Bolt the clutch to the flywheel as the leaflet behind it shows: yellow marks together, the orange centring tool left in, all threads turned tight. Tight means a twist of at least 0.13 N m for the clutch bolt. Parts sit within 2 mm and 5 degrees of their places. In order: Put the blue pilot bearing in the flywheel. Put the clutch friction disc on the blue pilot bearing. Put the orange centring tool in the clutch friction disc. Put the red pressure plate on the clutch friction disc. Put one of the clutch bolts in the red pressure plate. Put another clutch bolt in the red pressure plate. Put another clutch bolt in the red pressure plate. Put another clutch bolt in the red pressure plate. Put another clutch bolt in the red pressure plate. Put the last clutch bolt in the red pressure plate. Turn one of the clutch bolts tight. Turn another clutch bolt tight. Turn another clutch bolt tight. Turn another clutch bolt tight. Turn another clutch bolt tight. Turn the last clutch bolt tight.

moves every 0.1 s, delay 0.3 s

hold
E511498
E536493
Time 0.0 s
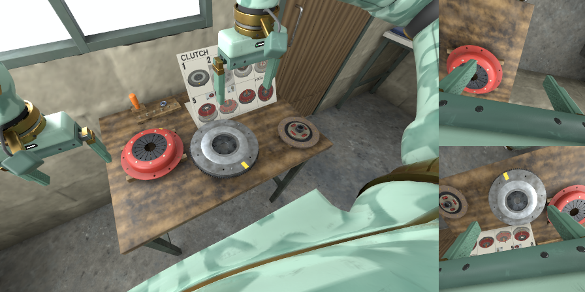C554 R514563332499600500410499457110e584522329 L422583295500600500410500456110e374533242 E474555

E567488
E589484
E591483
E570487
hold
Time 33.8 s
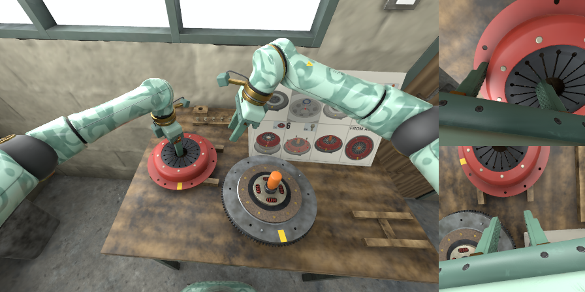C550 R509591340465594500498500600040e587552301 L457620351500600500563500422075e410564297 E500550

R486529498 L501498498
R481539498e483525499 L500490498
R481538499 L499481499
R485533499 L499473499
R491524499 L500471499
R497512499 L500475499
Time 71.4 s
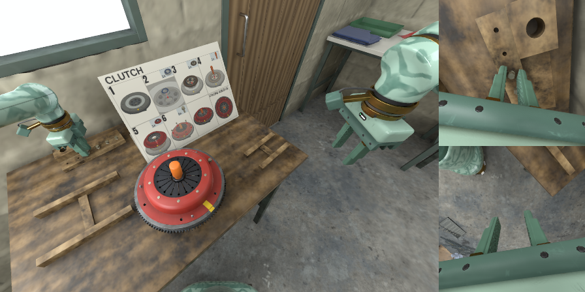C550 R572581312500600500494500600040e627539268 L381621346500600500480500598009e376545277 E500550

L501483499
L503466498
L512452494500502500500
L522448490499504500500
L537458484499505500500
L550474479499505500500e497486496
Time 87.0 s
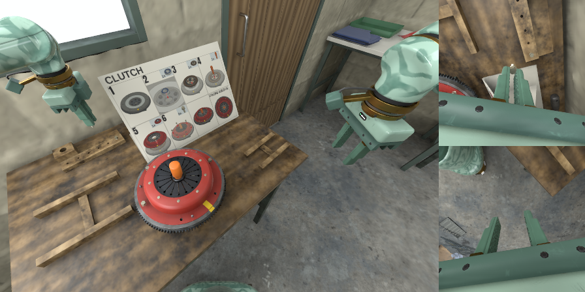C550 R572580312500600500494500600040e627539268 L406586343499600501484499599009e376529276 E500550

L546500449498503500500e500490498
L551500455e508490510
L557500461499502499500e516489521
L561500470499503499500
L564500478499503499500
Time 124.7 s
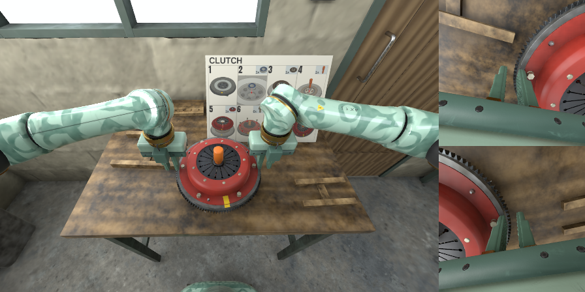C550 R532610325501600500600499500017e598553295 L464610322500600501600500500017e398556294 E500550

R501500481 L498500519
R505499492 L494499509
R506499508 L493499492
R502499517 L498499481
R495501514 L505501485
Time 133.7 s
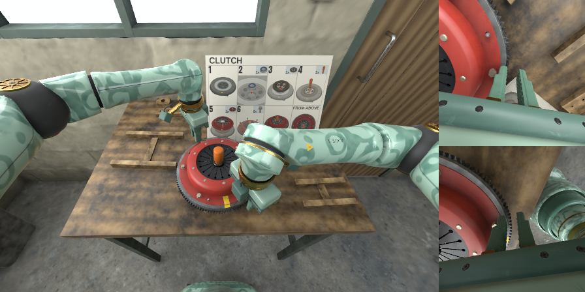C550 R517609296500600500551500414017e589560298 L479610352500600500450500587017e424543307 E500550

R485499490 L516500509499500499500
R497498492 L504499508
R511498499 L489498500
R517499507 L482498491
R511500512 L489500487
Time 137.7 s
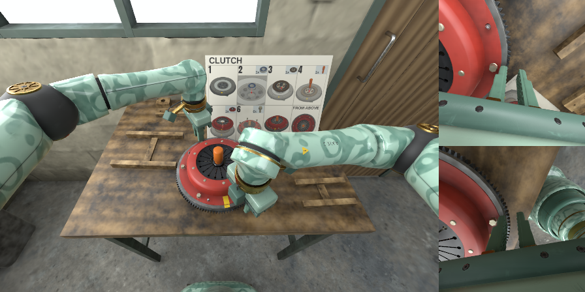C550 R517609295500600500551500414017e589560298 L479610353500600500450500586017e424545307 E500550

R486500491 L515500509
R497498492 L504498508
R510498498 L489498501
R517499506 L483499492
R510501511 L490501487
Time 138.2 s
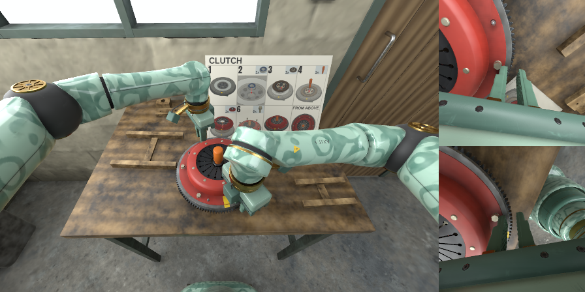C550 R513610294501600499551499414017e584560299 L484610354500600500450500586017e430544307 E500550

R498502511 L501502489
R487501502 L512501498
R482501494 L519501505
R486500491 L515500509
R497498492 L504499508
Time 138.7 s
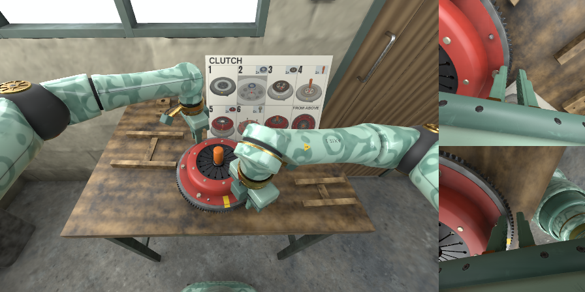C550 R516610296501600499550498414015e587560299 L480610352500600501449499586016e425544307 E500550

R510498498 L490498501
R516499506 L483498492
R510501511 L490500488
R499502511 L501502489
R488502501 L512502497
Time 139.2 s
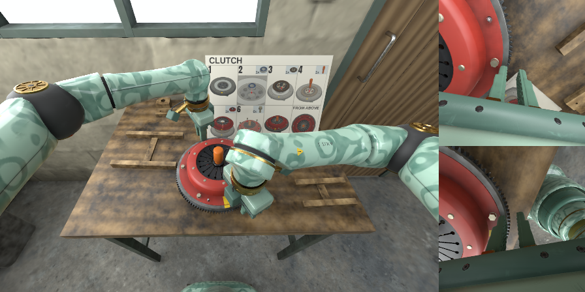C550 R515610294500600500551500414017e588560298 L481610354500600500450500586017e426544307 E500550

R482501494 L518501505
R484499491 L516499509
R491496491 L507495508
R500489496 L498489503
R505485499500496501500 L495484499501503500500
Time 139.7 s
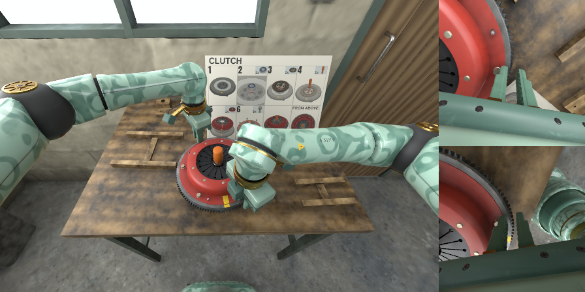C550 R514610295502600499550499413016e584560300 L482610353499600501450499587016e429545308 E500550

R503489503500478501500 L498489494501522500500
R501496505500459500500 L500496491500542500500
R500500506500448500500 L500500490500552500500
R499500505500449500500 L501500491500551500500
R500499503500467500500 L501500493500534500500
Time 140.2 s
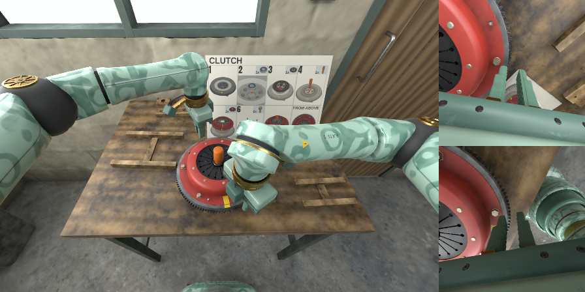C550 R514605295500600500567500426017e585554301 L482605353500600501469499595017e426544307 E500550

R500499501500487500500
hold
hold
R500500501500479500500 L501500496500522501500
R500500504500457500500 L501500492500540501500e497504499
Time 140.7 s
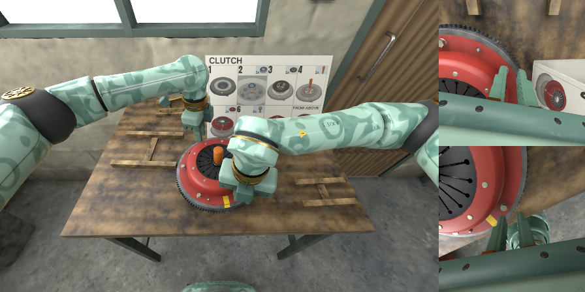C550 R514605296500600500597500475017e585549302 L482606350501600500526499596017e425547306 E500550

R499499505500447500500 L501500493500532500500
R499499505500446500500
R499500505499446500500 L500499500500502500500
R500500505499449500500
R500499504500467501500
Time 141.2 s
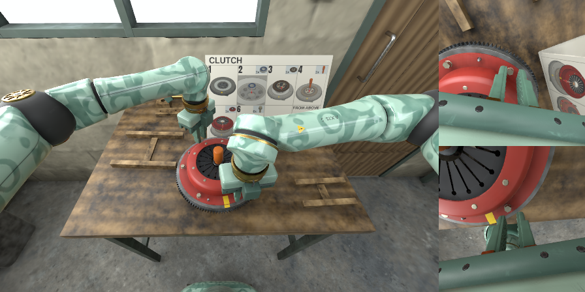C550 R514605298500600500595500532017e585542303 L483606348500600500561500579017e424548306 E500550

R500499501500487501500
hold
hold
R500505499501503500500 L500504498500499500500
R500510498501505500500 L499509498500498500500
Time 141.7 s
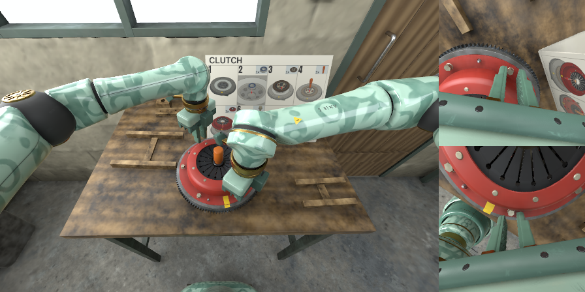C550 R513605300500600499561500579017e584537303 L483605348500600500561500579017e424548306 E500550

R501510498 L499510498
R500507499 L500508499
R500504499
R500502499
hold
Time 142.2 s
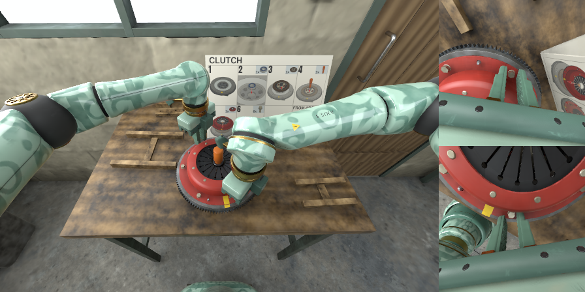C550 R514608299500600500564500577017e584540303 L482609347500600500560500580017e424550306 E500550

hold
R500499500500501500483 L500500500500500500483
hold
R500500499500500500500
hold
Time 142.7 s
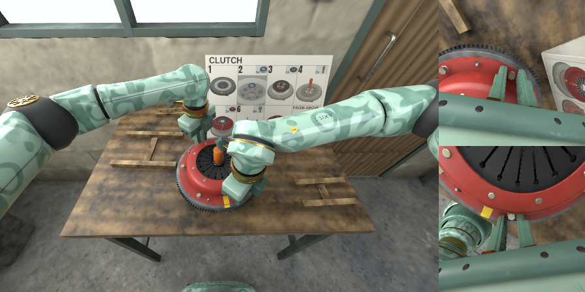C550 R514609300500600500565500576009e584540303 L483610348500600500560500580009e424550306 E500550

R500500499500501500500 L500500499500501500500
R499500499500508500500 L500500500500508500500
R499500499500515500500 L500500500500516500500
R499500498500520500500 L501500500501522500500
R499500498500522500500 L501500500501524500500
R499500499500522500500 L501500500500523500500
R499500499500521500500 L501500500500521500500
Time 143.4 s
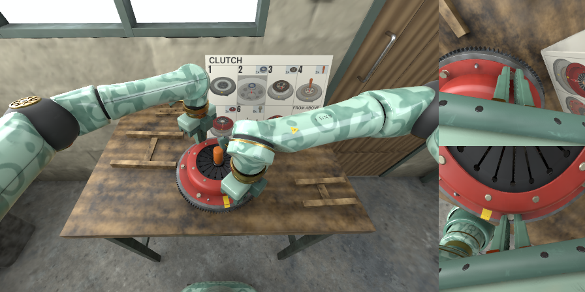C550 R513609299500600500575500567009e584542303 L483610348500600500571500571009e424551306 E500550

R499500499500519500500 L501500500500520500500
R499500499500516500500 L501499500501517500500
R499500499500510500500 L501499500501511500500
hold
hold
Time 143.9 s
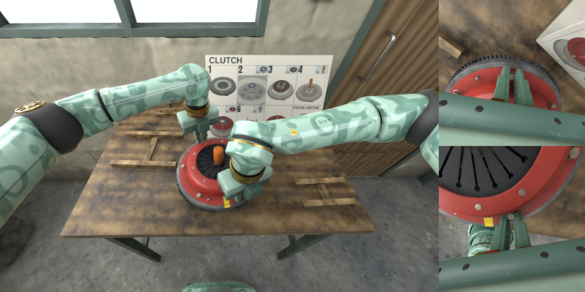C550 R513609299500600500593500536009e584545303 L483610348500600500592500539009e425553305 E500550

R500500500500501500510 L500500499500500499510
R500500500500501500508 L500500499500500499508
hold
L500499500
R500496499 L500497500
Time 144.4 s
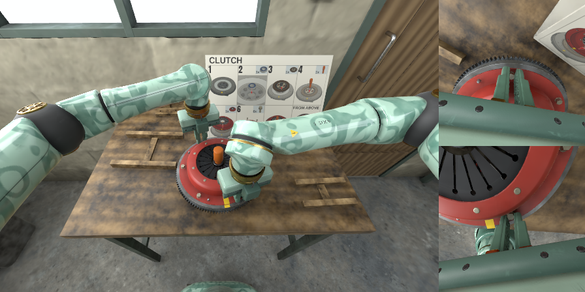C550 R513609299500600500595500530020e584546303 L483610348500600500594500534019e425553305 E500550

R503483500 L497484498
R507466501 L494469495
R514452503 L488456492
R521445505 L483449488
R534450507 L474450484499500501500
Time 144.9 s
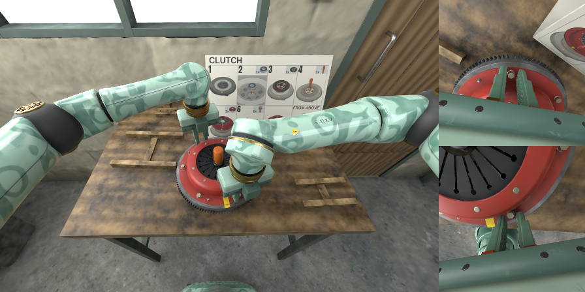C550 R514605299500600500595500530017e586542302 L482606347501600501594499534017e423550305 E500550

R546460510 L466457478
R557477512 L457473473
R562491514 L450487469
R565499514 L447496467
R564499514 L446499466
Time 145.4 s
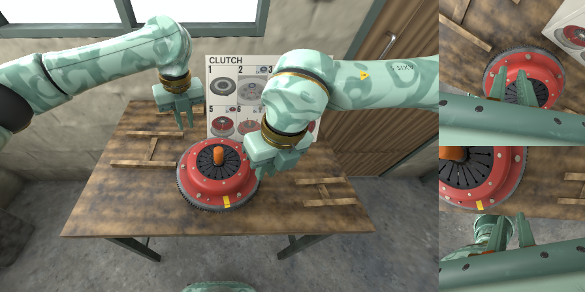C550 R530582303499600501595500530017e605528292 L470582340501600501594499534017e406536301 E500550

R558500512 L448500466
R551500511 L449500467
R540500509 L454500471
R529500506 L460500475
R516500503 L469500481499500500500
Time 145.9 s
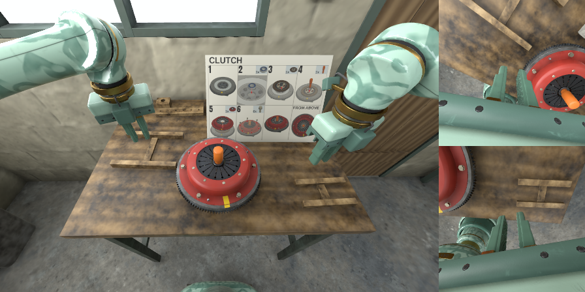C550 R561581310499600500595501530017e625528271 L444581323500600501594499534017e381536283 E500550

R507500501 L477501486
R502500500500500499500 L487501492
L495500496
R500500500
hold
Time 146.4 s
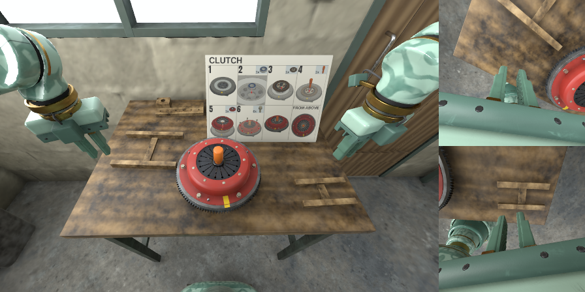C550 R571581312500600500595500530017e628529266 L427581313501600501594499534017e370536269 E500550

hold
hold
hold
hold
hold
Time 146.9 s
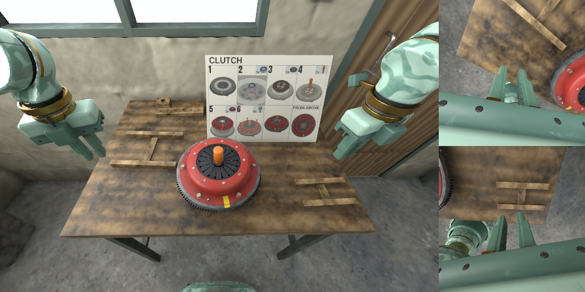C550 R571581312500600500595500530017e627529266 L426581313500600500594500534017e370536269 E500550

hold
hold
hold
hold
hold
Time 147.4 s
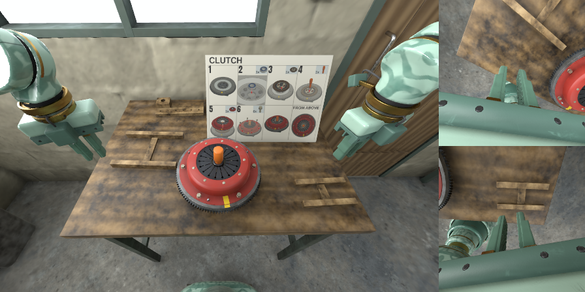C550 R571581312500600500595500530017e627529266 L426581313500600500594500534017e370536269 E500550

done
